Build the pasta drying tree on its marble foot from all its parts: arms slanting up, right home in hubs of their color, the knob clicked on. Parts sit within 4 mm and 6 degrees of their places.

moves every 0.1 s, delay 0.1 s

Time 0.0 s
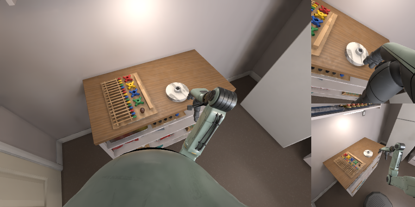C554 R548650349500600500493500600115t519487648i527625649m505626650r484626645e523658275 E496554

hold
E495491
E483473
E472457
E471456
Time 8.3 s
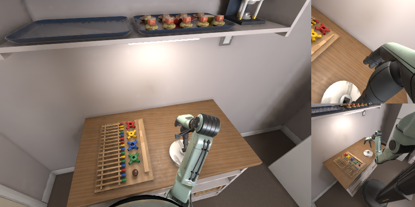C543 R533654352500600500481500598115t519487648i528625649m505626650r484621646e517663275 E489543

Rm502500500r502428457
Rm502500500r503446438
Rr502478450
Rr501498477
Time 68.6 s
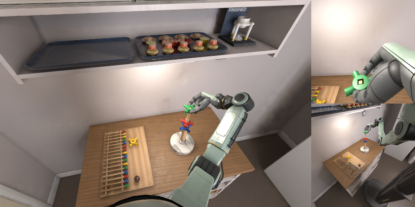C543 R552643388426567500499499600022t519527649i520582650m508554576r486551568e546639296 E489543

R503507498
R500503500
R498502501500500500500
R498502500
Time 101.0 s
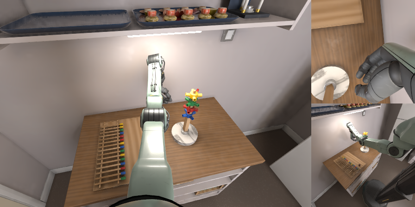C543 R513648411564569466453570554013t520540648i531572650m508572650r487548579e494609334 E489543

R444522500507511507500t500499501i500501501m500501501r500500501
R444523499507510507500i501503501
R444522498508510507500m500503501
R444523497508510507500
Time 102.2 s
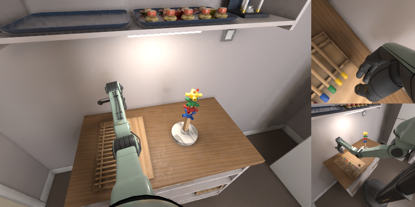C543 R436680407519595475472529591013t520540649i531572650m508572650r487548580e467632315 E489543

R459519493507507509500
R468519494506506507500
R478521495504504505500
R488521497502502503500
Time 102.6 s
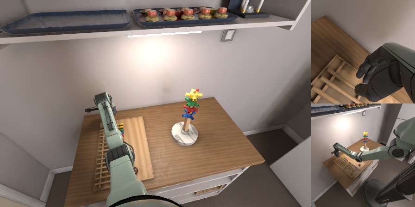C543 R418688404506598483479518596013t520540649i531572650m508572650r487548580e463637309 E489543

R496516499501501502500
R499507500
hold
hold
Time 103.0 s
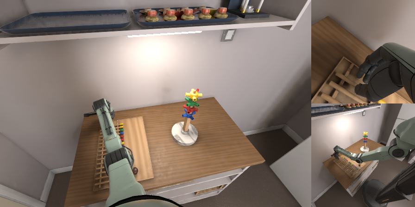C543 R416694404503599484480516597013t520540649i531572650m508572650r487548580e463638307 E489543

R500504499
R501509499
R501511499
R500509500
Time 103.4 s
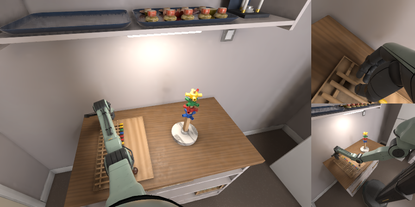C543 R416697403503599484480516597013t520540649i531572650m508572650r487548580e463638307 E489543

R500507500
R500505500501499500500
R500504500
R500502499500500500500
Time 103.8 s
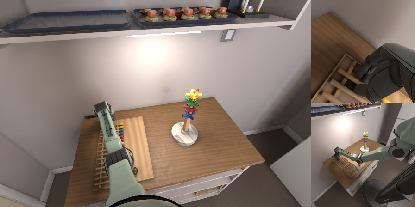C543 R416699403503599485480515597013t520540649i531572650m508572650r487548580e463638307 E489543

hold
Rt500501500i500499500m500499500
Ri500496500m500495500
hold
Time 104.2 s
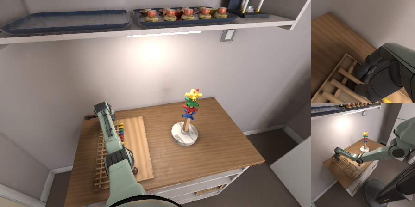C543 R416699403503599485480515597012t519541649i531572650m508572650r487548580e463638307 E489543

Ri500496500m500495500
Ri500496500m500495500
Ri500496500m500500499
Rt500502500i499499500m500499500
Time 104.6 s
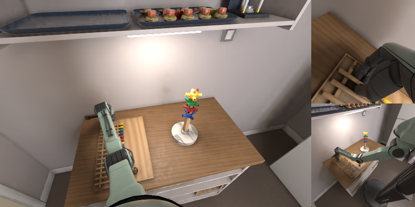C543 R416699403503599485480515597007t519541649i531567650m508567650r487548580e463638307 E489543

Rt500506498i499499499m500497499r500501499
Rt501511497i499497498m499495498r500500497
Rt501513496i499495498m499493497r500500496
hold
Rr500500496
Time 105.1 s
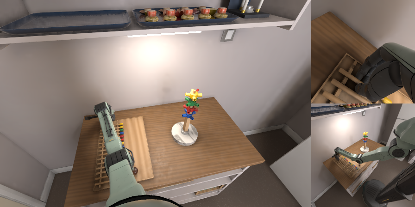C543 R416700403503599485479515597006t519542649i531567649m508566650r487548577e463639307 E489543

hold
Rr500500497
Rr500501497
hold
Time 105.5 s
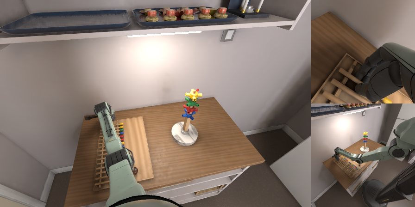C543 R416700403503599485479515597005t519542649i531567650m508566650r487548572e463639307 E489543

R500497500r500501497
R500495501
R499495507r500501498
R498497511
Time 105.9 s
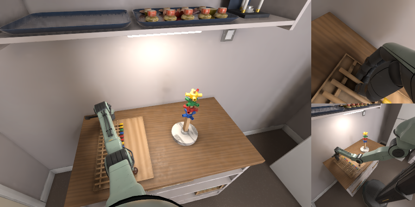C543 R416699403503599485480516597005t519542649i531567650m508566650r487550569e463638307 E489543

R498499508r500502499
R499501503t501509498i499496499m500496498r500501499
Rt500503499i500499499m500498499r500499500
Rt500499500i500501500m500501500
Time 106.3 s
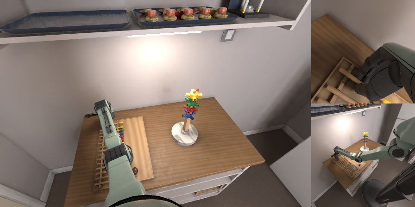C543 R415698406503599485480516597006t519542649i531567650m508566650r487551568e462635310 E489543

hold
Ri500501500m500501500
Rt500499500i500501500m500501500
Rt500497500i500503500m500503500
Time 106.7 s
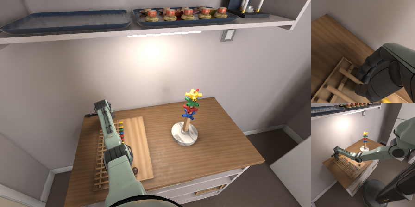C543 R415698406503599485480515597009t519540649i531568650m508568650r487550568e462635310 E489543

Rt500496500i500503500m500503500
Rt500499500i500503500m500505500r500499504
Rt500501500i500502500r500499507
R500500500501500500500m500502500r500499507
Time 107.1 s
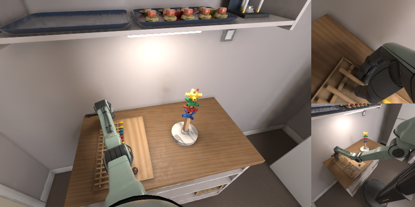C543 R415698406503599485480515597015t519537649i531572650m508572650r487549569e462635310 E489543

R500500498506500498500r500500506
R500500495512500496500r500500504
R499501493515500495500r500500503
R499500494514499495500t500503500i500499501m500497500r500500502
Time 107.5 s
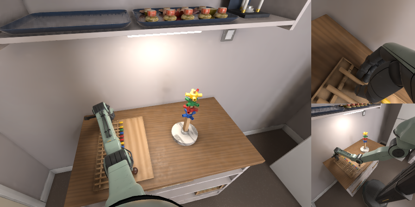C543 R415698406506600494480507598015t519539649i531573650m508574650r487549578e462640304 E489543

R499500497509499497500t500506500i500496501m500494500
Ri500495500m500494500
Rt500506499i500492499m500494499
Rt500500499i500493499m500499499
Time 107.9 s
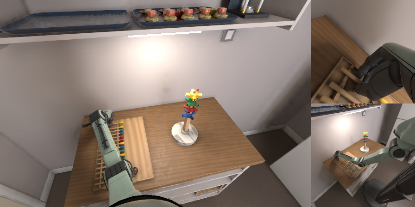C543 R415698405510599508479494598007t519542649i531569651m508569651r487549580e463646298 E489543

Rt501505499i499498499m500497499
Rt501510497i499497498m500496498r500500497
Rt502515496i499496498m499494498r500500496
Rm499494497
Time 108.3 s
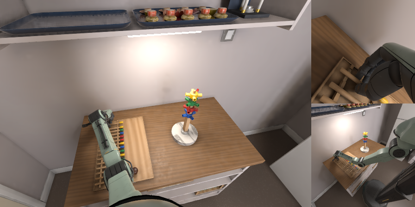C543 R415698405511599508479494598006t519543649i531567650m508568650r487549579e463646298 E489543

R500498500i499494498r500500497
R500496499r500500497
R500493500t501512496r500500497
R500489500r500501497
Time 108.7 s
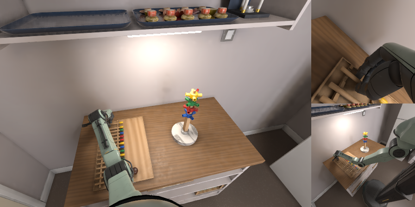C543 R415697405511599508479494598005t519544649i531568650m508568650r487549574e463646298 E489543

R502485500500501501500i498494498r500501497
R504484501500502502500
R508484502500505507500r500501497
R513483502500508512500
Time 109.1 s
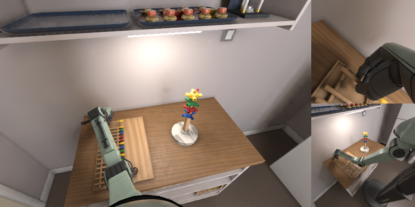C543 R416691405508599508482494598005t519544649i531568650m508568650r487550570e465647298 E489543

R519483503501511517500
R522483502501513520500r500501499
R525483502501514522500
R527484501501515523500
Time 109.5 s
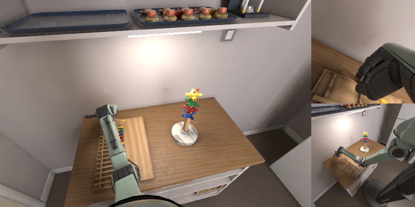C543 R423683406482598510502490599005t519544649i531568650m508568650r487551568e473653294 E489543

R527484500502515524500
R527483499502514524500
R528483497501514524500
R528483497502514524500
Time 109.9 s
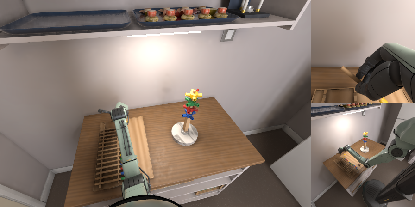C543 R433676407454587519525492597005t519544649i531568650m508568650r487551568e481658288 E489543

R528483496502514524500
R528483495501514524500
R528483494501513524500
R529482493502513524500
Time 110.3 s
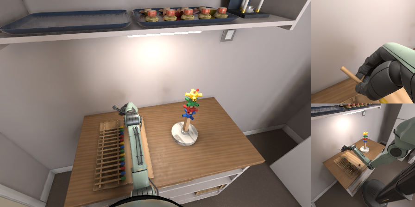C543 R446666405429561536548505587005t519544649i531568650m508568650r487551568e490664277 E489543

R529482493502513524500
R529482493502512525500
R529482492502512525500
R530482491502512525500
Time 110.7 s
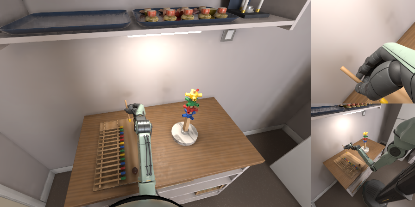C543 R457657403420534550558521578005t519544649i531568650m508568650r487551568e494667269 E489543

R530482490502511525500
R530481489502510526500
R530481490502510526500
R530481490502510526500
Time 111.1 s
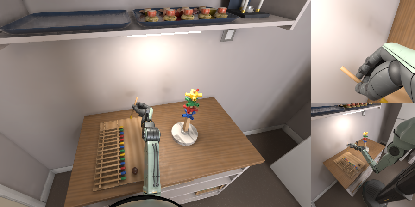C543 R473646399425497566558545568005t519544649i531568650m508568650r487551568e497670258 E489543

R530481489502509526500
R530481489503509526500
R530481489504509526500
R531481488504508526500
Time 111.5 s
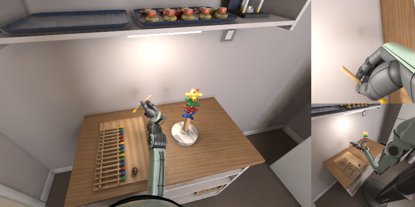C543 R485637395440471574547562563005t519544649i531568650m508568650r487551568e498670252 E489543

R531480488504507527500
R529483489504506525500
R518489493503504515500
R506497498
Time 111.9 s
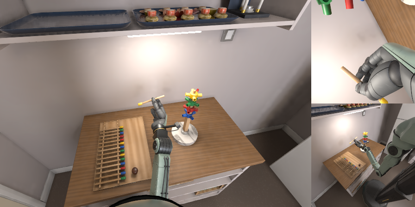C543 R500628389465447577526573563005t519544649i531568650m508568650r487551568e498671247 E489543

hold
hold
hold
hold
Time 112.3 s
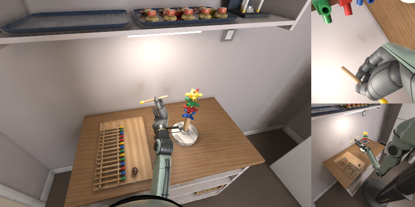C543 R502627389468444577524574563005t519544649i531568650m508568650r487551568e498671247 E489543

R514492494503502512500
R527484489505504523500
R530482489505505523500
R527484492505504521500
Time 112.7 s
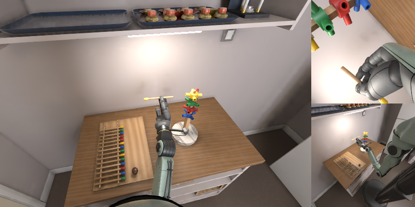C543 R512621385488434575508574567005t519544649i531568650m508568650r487551568e498671245 E489543

R523486497506503518500
R518488503505502514500
R512490510503501509500
R507492514501501504500
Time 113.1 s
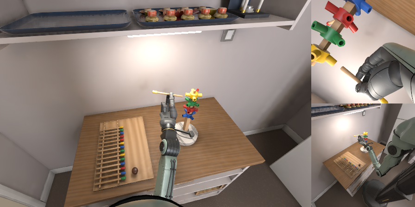C543 R520616385504429570495570571005t519544649i531568650m508568650r487551568e498671247 E489543

R503496510
hold
hold
hold
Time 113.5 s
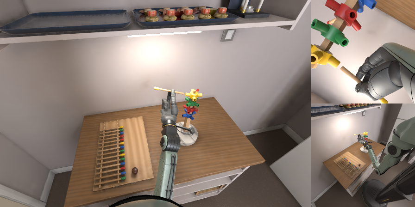C543 R522614389506429570494570572005t519544649i531568650m508568650r487551568e499670251 E489543

hold
R504501501t500512497i499493498
R507501501500500499500
R507501500
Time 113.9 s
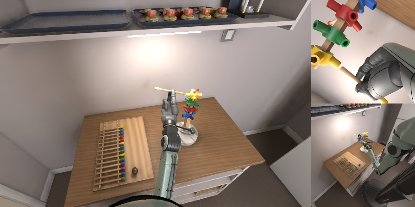C543 R523615389505429570495570572005t519544649i531567650m508568650r487551568e500670251 E489543

R505501499
R505501499
R506501500
hold
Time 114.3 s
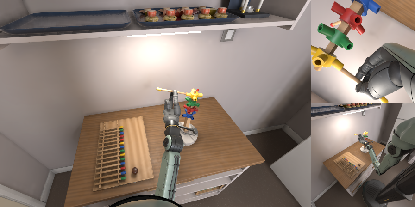C543 R526615389505429570495570572005t518544649i531567650m508568650r487551568e500670252 E489543

hold
hold
hold
hold
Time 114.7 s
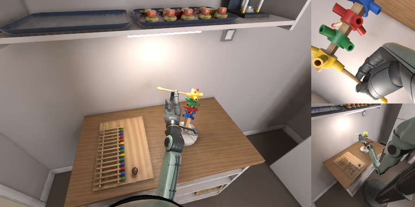C543 R526615389505429570495570572005t518544649i531567650m508568650r487551568e500670252 E489543

R504501500
R507502501500501500500
R508502501500502500500
R509501500
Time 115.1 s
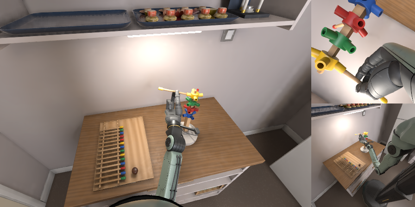C543 R528616389506429570496570572005t518544649i531567650m508568650r487551568e500670252 E489543

R507501500
R504501500t502509497i499496498m500496498
Rt501503499i500499499m500499499
Rt500499500i500501500m500501500
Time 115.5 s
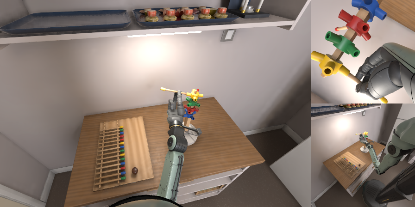C543 R530616389506429570496570572006t519543649i531568650m508568650r487551568e501670252 E489543

hold
Rt500499500m500501500
Ri500501500m500501500
Rt500497500i500503500m500503500
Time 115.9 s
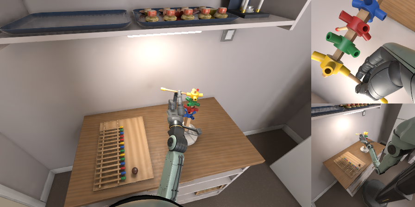C543 R530616389506429570496570572009t518541649i531569650m508570650r487551568e501670252 E489543

Rt500494500i500507500m500506500r500499503
Rt501494500i500507500m500506500r500498507
R499502498t501497500r500497508
R499507493i500501500r500499507
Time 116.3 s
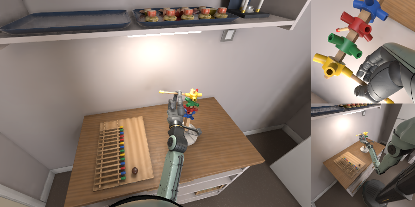C543 R530617389506429570496570572021t519536649i531576650m508576650r487549574e500670252 E489543

R497511489499500499500r500500505
R494515488499500496500r500500503
R488518491498498492500t500504500i500496500m500496500
R480518499495496486500t501506499i500497499m500498499
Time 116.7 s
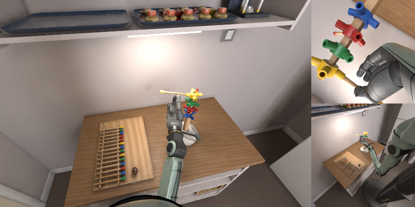C543 R527623384501430571500571570020t519537649i531575650m508576650r487548579e498671245 E489543

R472517506494494480500t500503500i500498500
R467516510494493477500t500501500i500499500m500498500
R465516512493492475500
R465516512494490474500
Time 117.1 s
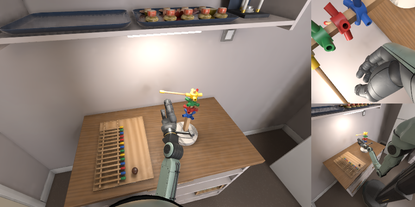C543 R512631388471442576518575564014t519540649i531573650m508573650r487548579e498671246 E489543

R465517511495489475500
R466517511495489475500
R466517511496489474500
R467517510497489475500
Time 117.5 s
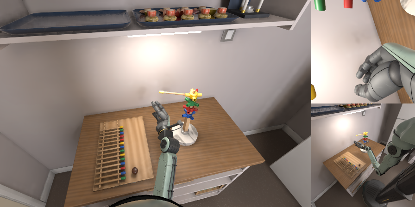C543 R497639392443462573534570563013t519540649i531572650m508572650r487548579e499671250 E489543

R467517510498488475500
R467518509498487475500
R467517509498486475500
R468517509498486476500
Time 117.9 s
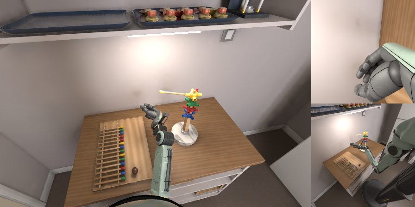C543 R481648396421491561546556569013t519540649i531572650m508572650r487548579e499670257 E489543

R468517508498486476500
R468516507499486476500
R468516507499485477500
R468517507499484477500
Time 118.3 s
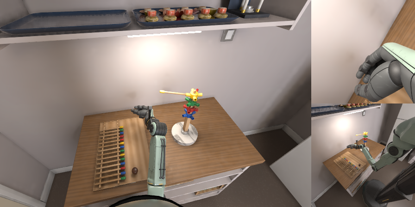C543 R464658399412527539547538580013t519540649i531572650m508572650r487548579e498666271 E489543

R469516506500484477500
R469516505500485477500
R469516503499485477500
R469515502499484477500
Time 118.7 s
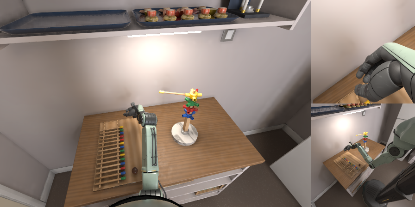C543 R450667401420557518537523590013t519540649i531572650m508572650r487548579e493662281 E489543

R470515503499483478500
R470516502499483478500
R470516501500484478500
R469515500500484478500
